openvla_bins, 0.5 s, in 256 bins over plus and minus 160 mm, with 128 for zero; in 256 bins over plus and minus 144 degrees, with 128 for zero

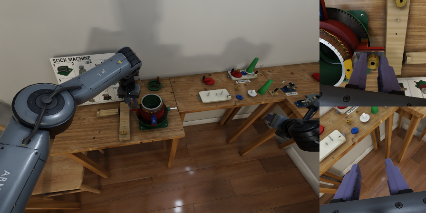R 486 55 568, 35 -12 93, 88 37 -29, 45. L -143 -16 720, 0 60 80, -100 -5 4, 23. Base. Camera 715, 0 -60 -80

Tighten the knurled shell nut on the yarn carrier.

128 128 128 128 128 128 121 128 128 128 128 160 170 45 128 128 128
